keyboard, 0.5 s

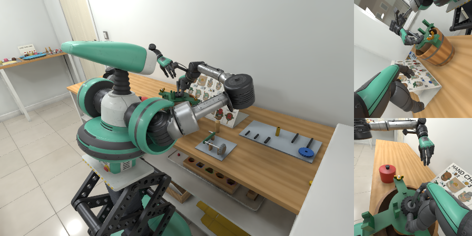R -31 458 1019, -38 92 -5, -13 -1 99, 29, tips 15 16 110, 16 77 110, 6 45 65, -10 42 57, -22 42 52. L -84 445 1299, 37 93 -3, -50 23 83, 76, tips 16 -1 124, 24 -93 126, 6 -92 125, -10 -40 66, -21 -39 60. Base. Camera 669, -5 52 86, 100 9 0

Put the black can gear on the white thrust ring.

R> d1 z6 thumb -2 -6 6 index -1 6 8 middle 0 0 2 ring 0 -1 2 little 0 -1 0 L> x1
